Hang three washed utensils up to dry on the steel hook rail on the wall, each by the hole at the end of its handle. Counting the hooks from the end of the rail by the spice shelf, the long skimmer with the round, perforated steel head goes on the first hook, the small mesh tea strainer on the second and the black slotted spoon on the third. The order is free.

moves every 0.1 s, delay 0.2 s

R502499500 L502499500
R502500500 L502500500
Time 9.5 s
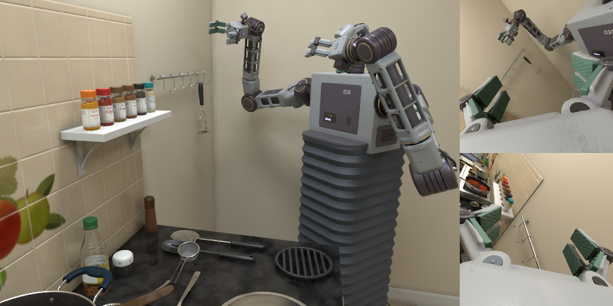C515 R489472658427516434434461564112e535554737 L574499539469512594588541523112e642578486

R502504500e500505500 L502504500e499506500
R502510500e500511501 L502510500e498512500
R502516500e501516502 L501516500e498518500
R501519500e501520501 L501519500e499520500
R501523500e499525498 L502524500e501524501
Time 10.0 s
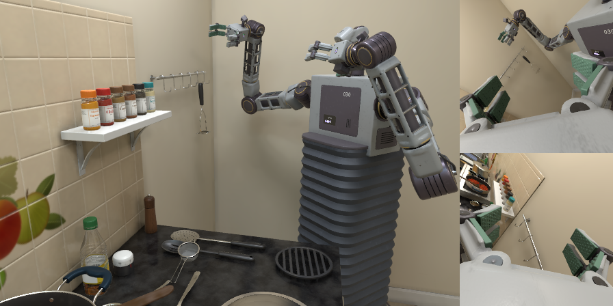C515 R490477658427517434433461564112e535559737 L574504539469512594588541523112e642583486

R502524500e499527497 L502525500e501525501
R503521500e500522500 L502521500e499522500
R502520500e501521501 L502520500e499521500
R502520500e500521500 L502521500e499521500
R502519500e500521500 L502520500e499521500
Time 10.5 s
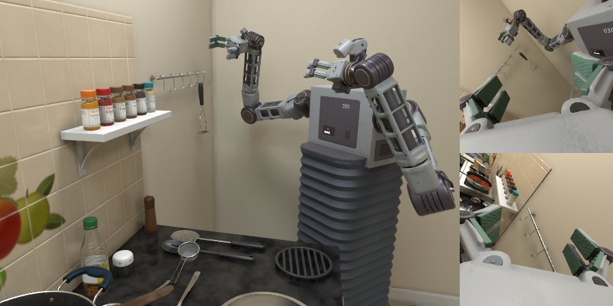C515 R489491658427516434434461564112e535573736 L574517539469512594588541523112e643596487

R502518500e501519501 L502518500e498520500
R501518500e501519501 L501518500e499520500
R502517501e500519501 L501518500e499519500
R502518501e500519500 L502519500e499520500
R502519500e500520501 L502519500e499520500
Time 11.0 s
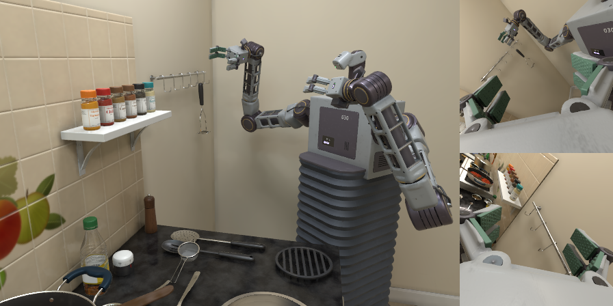C515 R489502658427516434434461564112e535584736 L574528539469512594588541523112e643607487

R502518500e501519501 L502518500e498520500
R502517500e501518501 L501517500e498519500
R501517500e500519500 L501518500e499519500
R501518500e500519500 L502519500e500519500
R502518500e500519501 L502518500e499519500
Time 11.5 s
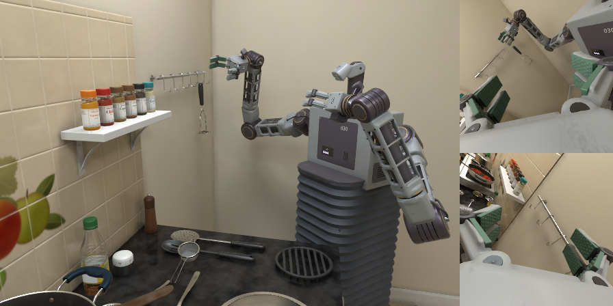C515 R489513658427516434434461564112e535595736 L574539539469512594588541523112e643618487

R502517500e501518501 L502517500e499519500
R502515500e501516502 L501516500e498517499
R502511500e502511504 L501512500e496514498
R502506500e502506503 L502506500e496510499
Le498503500
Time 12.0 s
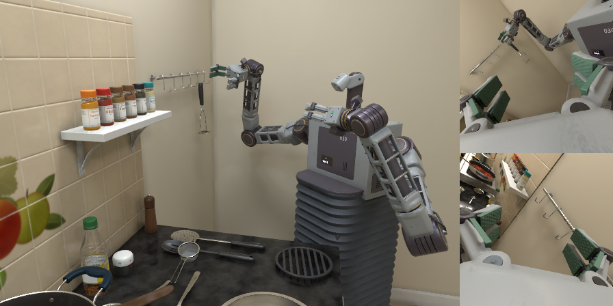C515 R490522658427516434433461564112e535604737 L574549539469512594588541523112e642628486

hold
hold
hold
hold
L497502499499499497460
L492506497498497494460
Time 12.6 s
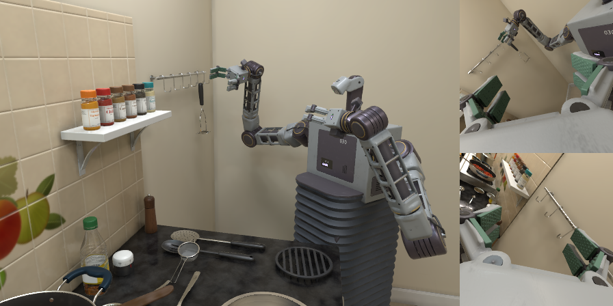C515 R490522658427516434434461564112e535604738 L574549539469512594588541523112e642628486

L484511494497495488460
L477515491496492483500
L473518490496490481460
L472519490495489480460
L471519489495488480460
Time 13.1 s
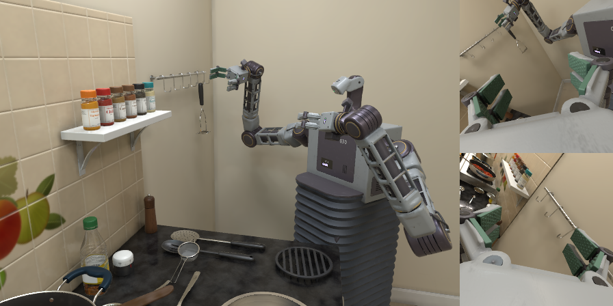C515 R490522658427516434434461564112e535604738 L565555537465524591593523530089e644621483

L471519489496486481475
L471519489496485482500
L471519489496485482500
L471519489496485482500
L471519489497484483500
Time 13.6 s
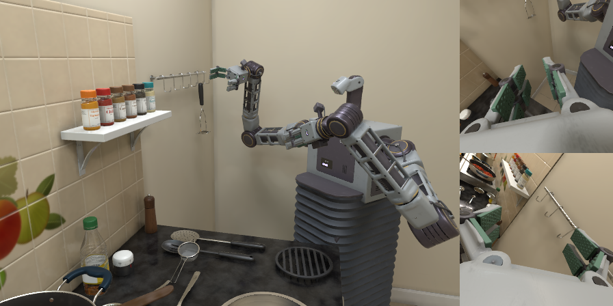C515 R490522658427517434434461564112e535604738 L549566531458545579586492550034e642611479

L471518490497482484500
L471518490497482484500
L471519489497481485500
L471519489497481486500
L471518490497480487500
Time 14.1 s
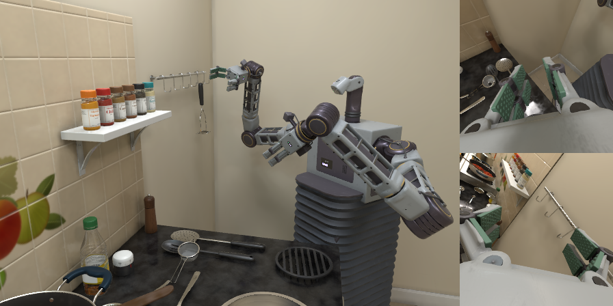C515 R490522658427517434434461564112e535604738 L532577526454564562561471574034e634604479

L471518489497479487500
L471518489497479488500
L471518490497479490500
L472520490497478491500
L473521490497478491500
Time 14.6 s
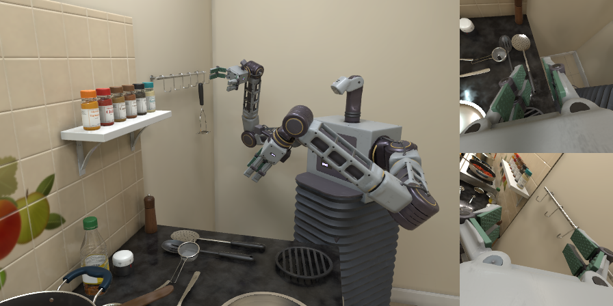C515 R489523658427517434434461564112e535604738 L515588520453578541521465591034e624598482

L473521490497478492500
L473521490497477493500
L474521490497477494500
L474522491497477495500
L475523491496476496500
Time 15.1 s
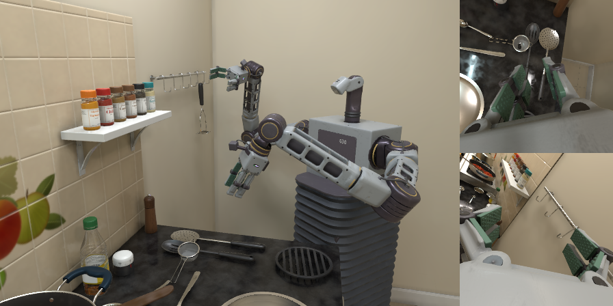C515 R489523658427517434434461564112e535604737 L500600514455588517477470593034e613595487

L476524491496476497500
L477524491496477499500
L477525492496477500500
L477525492495476500500
L477526492495476501500
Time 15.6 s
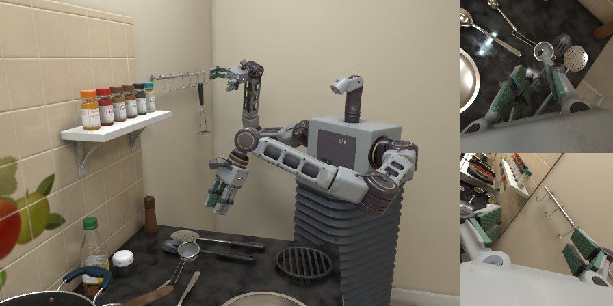C515 R489523658427517434434461564112e535604738 L486614509460591492437479575034e602594495

L478526492495477502500
L479527492495477503500
L479524493495478504500
L481522494495480504500
L485518495495484504500
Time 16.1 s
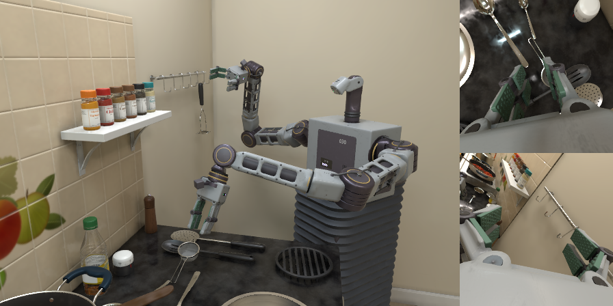C515 R489523658427517434434461564112e535604738 L473629505467589468411483543034e590595508

L489514497496488504500
L493508498497492503500
L496505499498495502500
hold
hold
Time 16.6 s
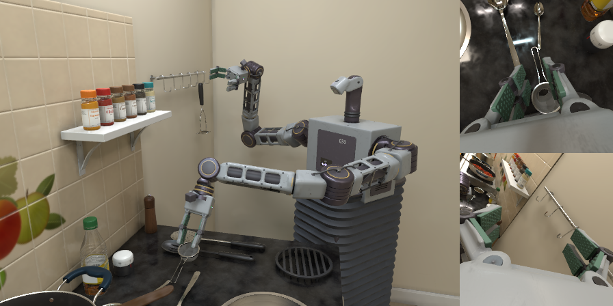C515 R489523658427517434434461564112e535604738 L466637502473584454404480521034e583596518

hold
hold
hold
L503498500
hold
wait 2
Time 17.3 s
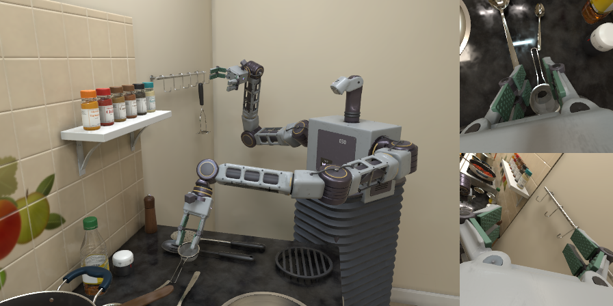C515 R489523658427516434434461564112e535604738 L466637503472584453404480521034e583596518

L500505499
L497512498
L495517496501501500500
L495518494
L496517491
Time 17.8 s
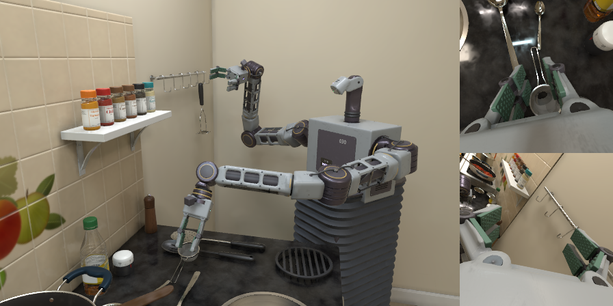C515 R489523658427516434434461564112e535604738 L465642502472584454404480521034e582598520

L496515490
L498511493
L500507496
L501502498
hold
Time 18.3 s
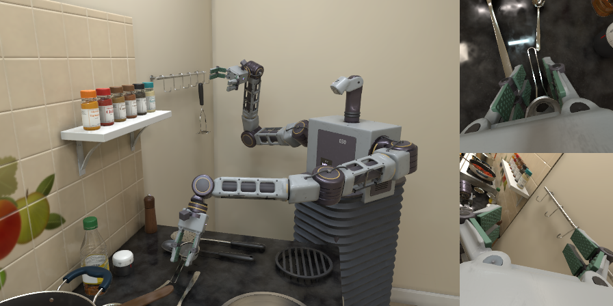C515 R489523658427517434434461564112e535604738 L462650498472585455404480521034e579599525

hold
hold
hold
L502498500500500500466
hold
hold
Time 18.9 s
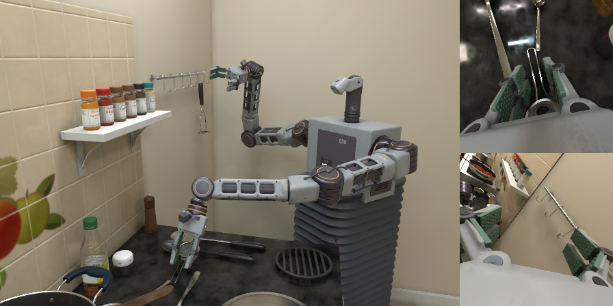C515 R489523658427516434434461564112e535604738 L461651498472585454404480521033e579599525

hold
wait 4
L503498500
hold
hold
L503490503
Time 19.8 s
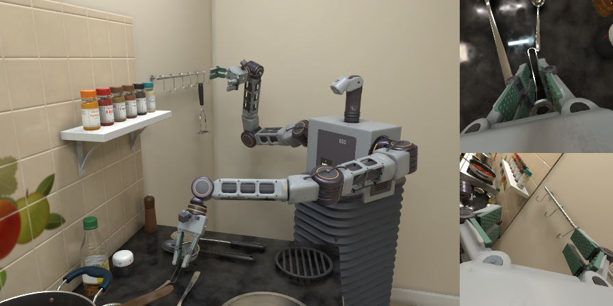C515 R489523658427517434433461564112e535604738 L461651498472585454404480521017e579599525

L503480506500501500500
L504466512501506501500
L505455517502511501500
L507447522503515501500
L507445529504517501500
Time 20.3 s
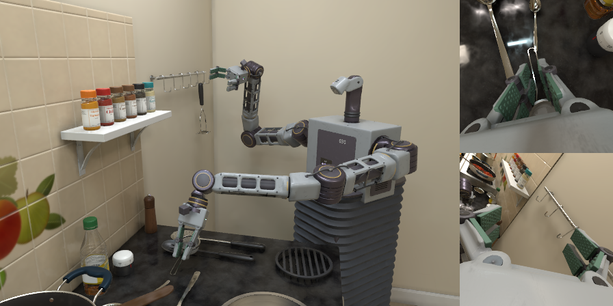C515 R489523658427517434433461564112e535604738 L462641501469584457406479527017e582596518

L509446534503519502500
L510448537503520503500
L511450540502520503500
L512451543502520504500
L513454545502519504500e503495496
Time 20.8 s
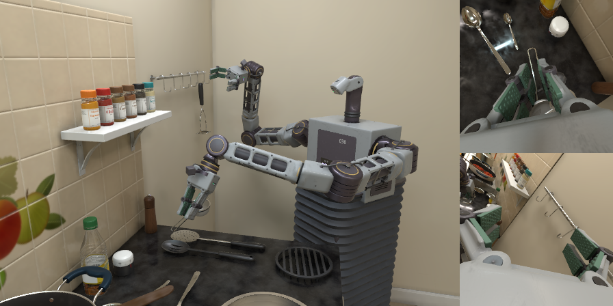C515 R489523658427516434433461564112e535604738 L466613518453585474421473555017e589589508

L514454545501519505500
L514454546500519506500
L513454545500519507500
L513454545500519507500
L514454545500519507500
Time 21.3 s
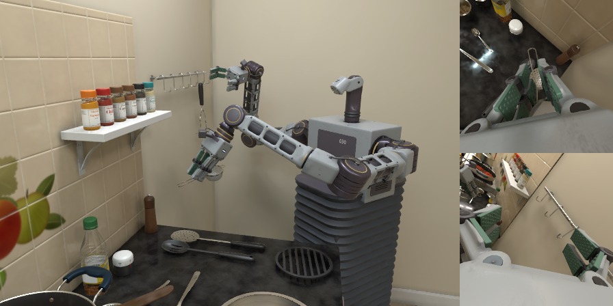C515 R489523658427516434433461564112e535604738 L473588542440579494448467579017e591585506

L514454545499518508500
L514455545499518509500
L514453545499518510500
L514454544498517510500
L514454545498516511500
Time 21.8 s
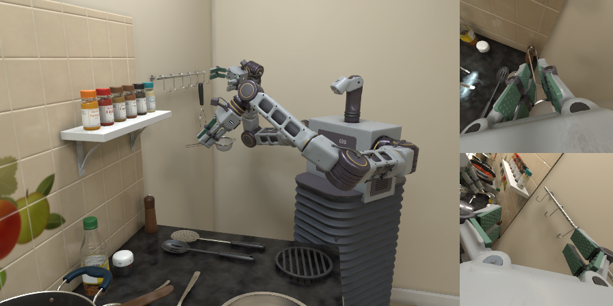C515 R489523658427516434433461564112e535604738 L480564567430570515483463591017e589578509

L514455545498516512500
L511455545498516513500
L506456545498515513500
L499458548497515513500
L491462549497514513500
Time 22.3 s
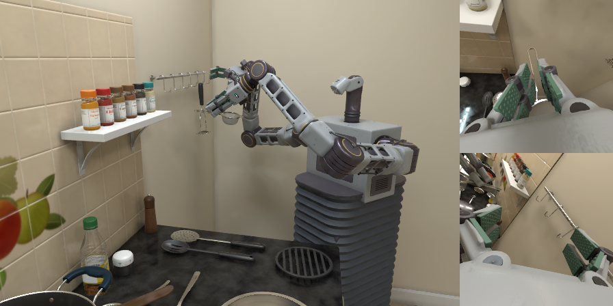C515 R489523658427516434434461564112e535604738 L486540591424555535519467593017e585570517

L484468546498512514500
L479475542499511514500
L478482532499507510500
L480487524500503505500
L486491516500501502500
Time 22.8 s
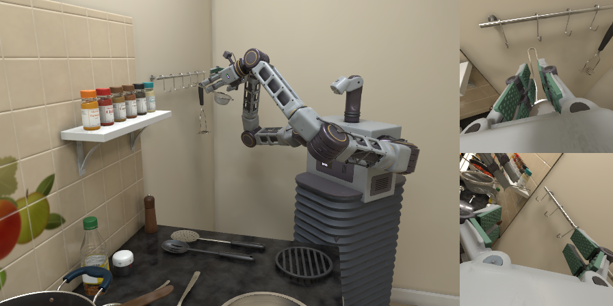C515 R489523659427517434434461564112e535604738 L477523617423539551547479586017e578564534

L492495509
L497497502
L500499499
hold
hold
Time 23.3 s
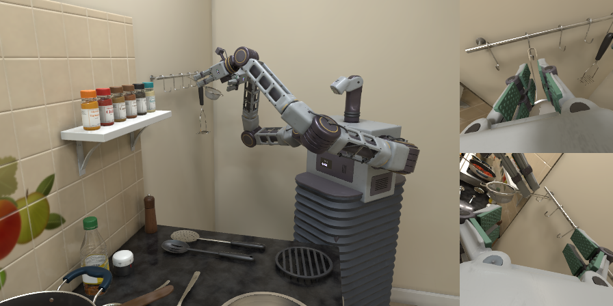C515 R489523658427516434434461564112e535604738 L471521624423537552549481585017e577561542

hold
hold
hold
Le503494498
Le507486494
Le509482493
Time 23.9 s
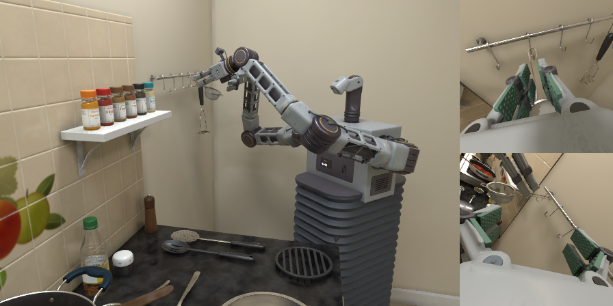C515 R489523658427516434433461564112e535604738 L471521624423537552549481585017e577560541

Le509482495
L502498499e509483497
Le509483498
Le510483499
Le510483500
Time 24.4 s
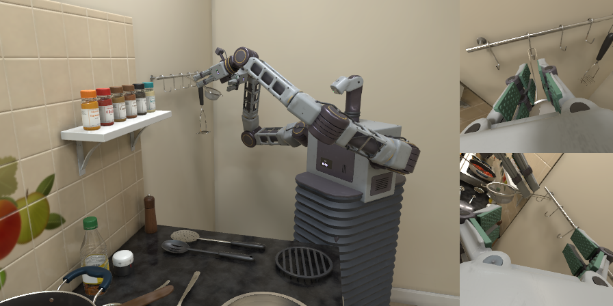C515 R489523658427516434433461564112e535604738 L471521624423537552549481585017e583550537

L503498498e509484501
Le509484502
Le509485503
L502498499e509485504
L502498499e509485506
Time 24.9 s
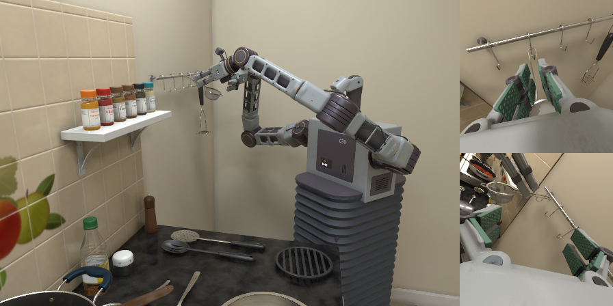C515 R489523658427516434433461564112e535604738 L471521623423537552549481585017e589540536

L502498499501500500500e508486506
Le508487507
Le507488508
Le507489509
Le507489509
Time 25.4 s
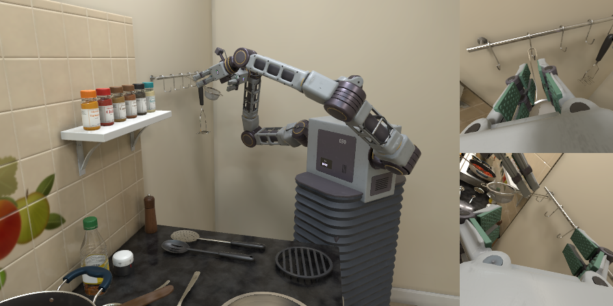C515 R489523658427517434433461564112e535604738 L471521624423537553549480585017e595531538

L503497499e506489510
Le506490510
L502498499e505491511
Le505492511
Le505492511
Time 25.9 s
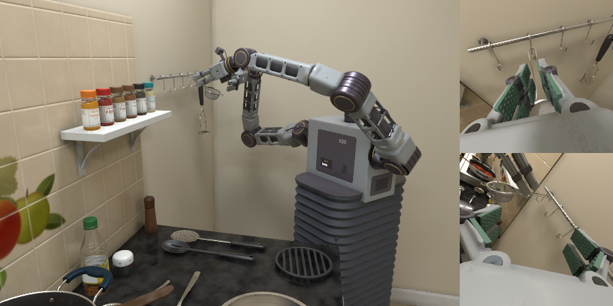C515 R489523658427516434433461564112e535604738 L471521623423537553549480585017e600525542

Le504493511
Le504494511
L503498499500499500500e504494511
Le504495512
L502498499e503495512
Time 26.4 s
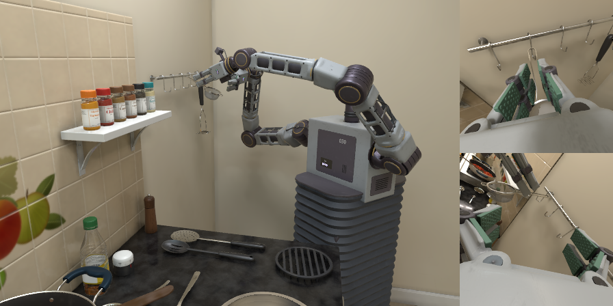C515 R489523658427517434433461564112e535604738 L471521623423537552549480585017e604520547

Le502496512
L500500500
L497504503
L494507505
L492509507501500501500
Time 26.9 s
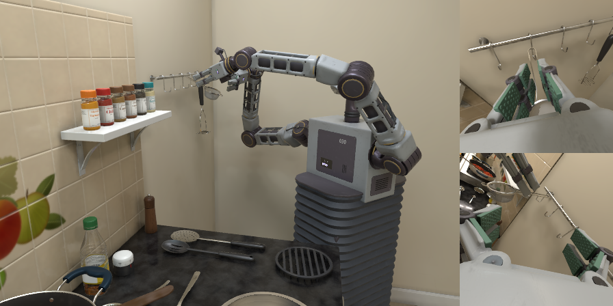C515 R490523658427516434434461564112e535604738 L470522624423537552548480585017e606518551

L491509507
L492510507501500501500
L494509506
L496506503
L498506502
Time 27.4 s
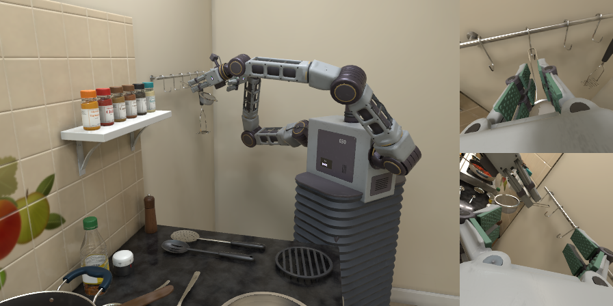C515 R489523658427517434433461564112e535604738 L465528628423536553549480585017e601521554

L499507501500500501500
L499507501501500503500
L500508500502499505500
L500509499504499508500
L500509499505500510500
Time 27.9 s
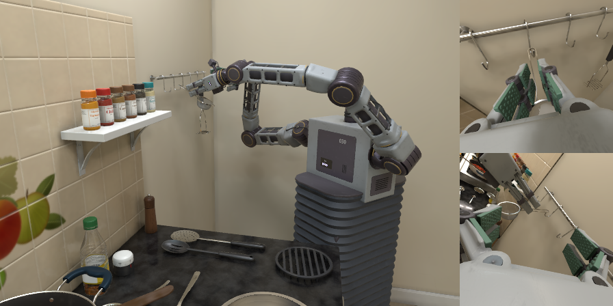C515 R490523658427516434434461564112e535604738 L463532630421531553549480585017e599523553

L499511499506500513500
L497512500507500515500
L496512501508500516500
L495512501508500517500
L494511502508500517500
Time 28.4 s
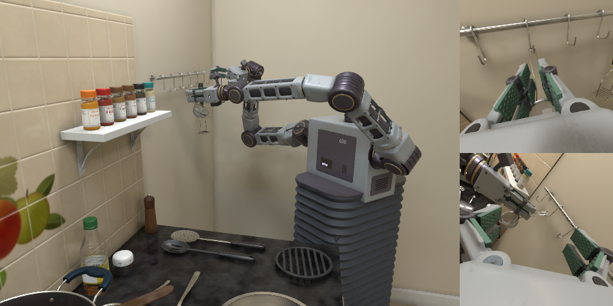C515 R490523658427516434433461564112e535604738 L461539630417505556554483582017e595529544

L494509503509500517500
L493508503509499517500e471552492
L492508504508499517500e472554499
L491507504508500517500e474553508
L491506504509500517500e477548517
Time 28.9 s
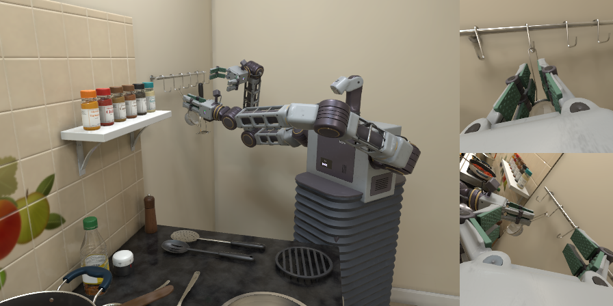C515 R489523658427517434433461564112e535604738 L456544632421471553558489580017e581552537

L491506505509500517500
L491505505508500516500
L493504504506500513500
L497501503504500509500
hold
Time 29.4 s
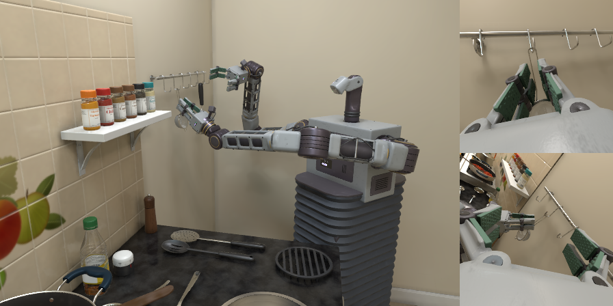C515 R489523658427517434434461564112e535604738 L450548634434442547561494579017e572572549

L502499499
hold
hold
L502498500500500500529
hold
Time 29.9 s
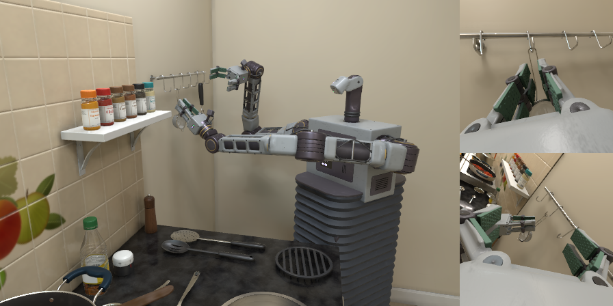C515 R490523658427516434434461564112e535604738 L450548635436439546561495579017e572574552

hold
hold
hold
hold
hold
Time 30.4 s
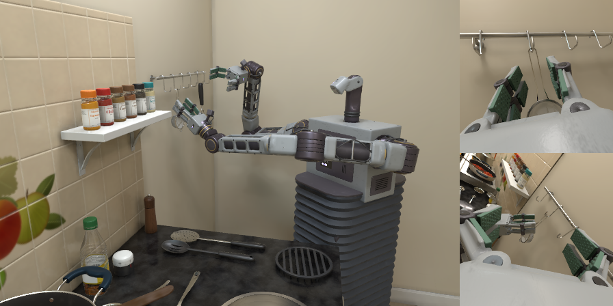C515 R489523658427517434433461564112e535604738 L450548635436439546561495579046e572574552

hold
hold
Le498509503
Le498515501
L502499499e498517501
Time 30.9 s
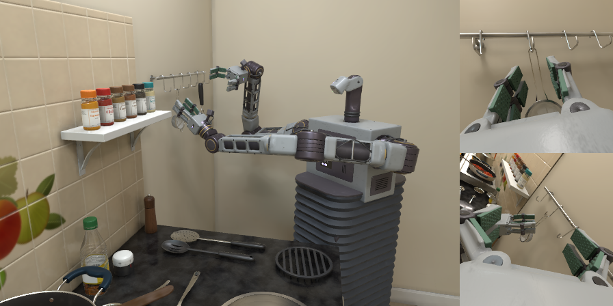C515 R489523658427516434433461564112e535604738 L450548635436439546561495579046e571575552

Le498516502
Le498515503
Le499512503
Re495505494
Re492507491
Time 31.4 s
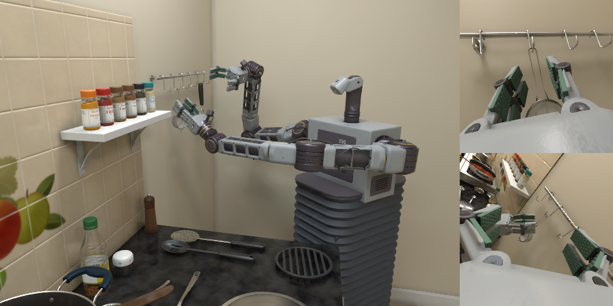C515 R489523658427516434433461564112e535604738 L450548635436439546561495579046e571583550

Re491506489
Re492506490 L503498500
R502498499500500500460e493506491 L505498499
R502499499500500500460e495504493 L510499495498500497500
R503498499500500500460 L515498491495500494500
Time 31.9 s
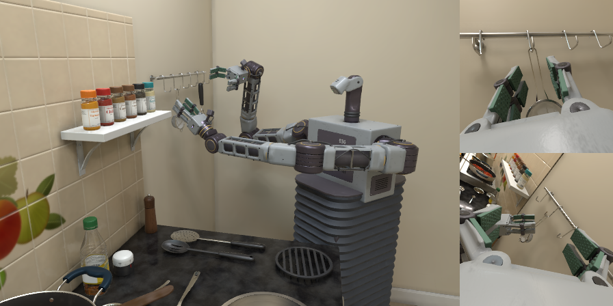C515 R489523658427517434433461564112e531606733 L450548635436439546561495579046e571583550

R503498499500500500460 L522497486493500492500
R502497499500500500460 L527498485492501490500
R502498499500500500474 L528498484492501490500
L532498482489502490500
L536498478486503489500
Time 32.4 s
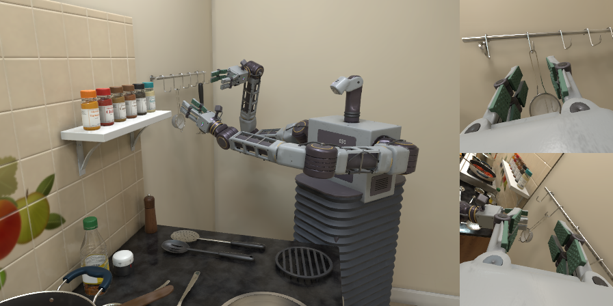C515 R490523658427516434433462564046e531606732 L461548628428456553561495579046e577579528

R502498500 L541497473486504490500
L545497469487504494500
L547498466489504497500
L547498464491505499500
L547498463492506501500
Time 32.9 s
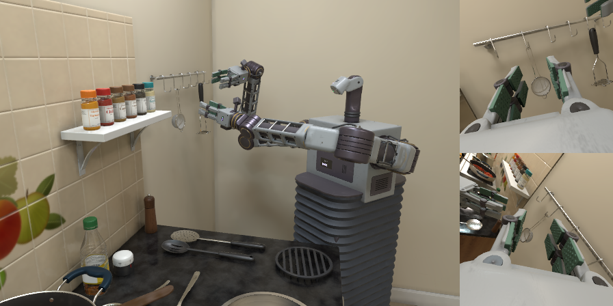C515 R490523658427516434433462564046e531606732 L483548613427480565566505575046e598560504

L547499461492506502500
R502499498501500501500 L548499460492506502500
R502503492503500501500 L548499460493506502500
R503508484506500501500e498495498 L547499461493506502500
R505516473511500502500e500490502 L544499463493507502500
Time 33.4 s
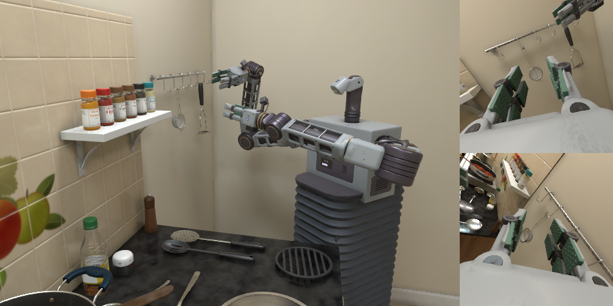C515 R490523657427517434434460563046e531606732 L509548591434489575573518567046e622576483

R505521463515500503500e505480511 L542499464494507502500
R505521464515499503500 L536500469495506502500
R505517471513498502500 L528499475496504502500
R505514476510498502500e503479505 L523498480497504501500
R504514478509499501500e489490489 L521499482498504501500
